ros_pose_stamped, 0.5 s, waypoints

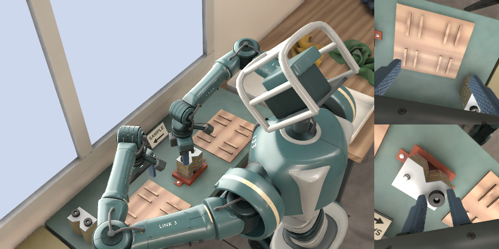R 398 26 106, 0 1 -100, -77 64 0, 33. L 397 242 177, 0 1 -100, 0 100 1, 110. Base. Camera -247 761 1220, 46 -54 -70, -79 -62 -4
right_pose: {position: {x: 0.3980, y: 0.0259, z: 0.1060}, orientation: {x: -0.423, y: 0.906, z: 0.002, w: 0.001}}
right_gripper: {position: 0.0330}
left_pose: {position: {x: 0.3969, y: 0.2423, z: 0.1771}, orientation: {x: -0.001, y: 1.000, z: 0.004, w: 0.000}}
left_gripper: {position: 0.1100}
base: {forward: 0.0000, left: 0.0000, turn_left: 0.000}

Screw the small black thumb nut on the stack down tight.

right_pose: {position: {x: 0.3981, y: 0.0255, z: 0.1059}, orientation: {x: -0.348, y: 0.938, z: 0.002, w: 0.001}}
right_gripper: {position: 0.0181}
left_pose: {position: {x: 0.3968, y: 0.2424, z: 0.1769}, orientation: {x: -0.001, y: 1.000, z: 0.004, w: 0.000}}
